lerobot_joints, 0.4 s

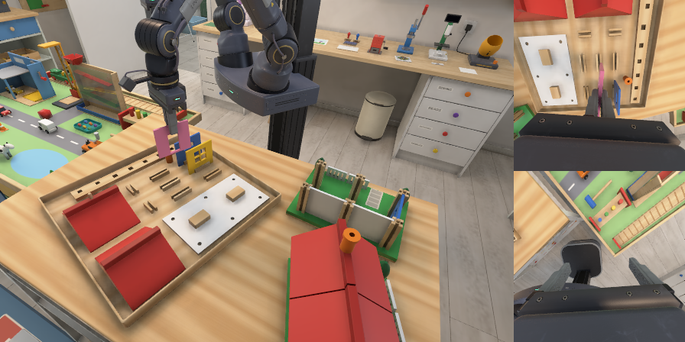R joints -9 6 -4 111 -21 67 14, 373 -243 1049, 0 0 -100, 0 -100 0, 110. L joints -19 40 -52 89 15 56 -21, 492 359 949, 1 0 -100, 18 -98 0, 5. Torso joints 526. Base. Camera 620 1011 1345, -40 -65 -65, -87 49 4
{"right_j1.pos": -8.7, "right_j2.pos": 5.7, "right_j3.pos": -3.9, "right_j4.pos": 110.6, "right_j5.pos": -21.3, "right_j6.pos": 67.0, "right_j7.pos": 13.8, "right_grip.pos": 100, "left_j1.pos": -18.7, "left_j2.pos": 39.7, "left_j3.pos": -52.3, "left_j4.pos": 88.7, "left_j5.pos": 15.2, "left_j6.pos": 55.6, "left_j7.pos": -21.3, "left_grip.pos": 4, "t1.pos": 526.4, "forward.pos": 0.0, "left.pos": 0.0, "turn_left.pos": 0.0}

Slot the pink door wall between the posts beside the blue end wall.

{"right_j1.pos": -8.7, "right_j2.pos": 5.7, "right_j3.pos": -3.9, "right_j4.pos": 110.7, "right_j5.pos": -21.3, "right_j6.pos": 66.9, "right_j7.pos": 13.8, "right_grip.pos": 100, "left_j1.pos": -12.9, "left_j2.pos": 27.4, "left_j3.pos": -53.9, "left_j4.pos": 97.4, "left_j5.pos": 8.1, "left_j6.pos": 53.2, "left_j7.pos": -42.5, "left_grip.pos": 0, "t1.pos": 526.9, "forward.pos": -0.2, "left.pos": 0.1, "turn_left.pos": 0.0}
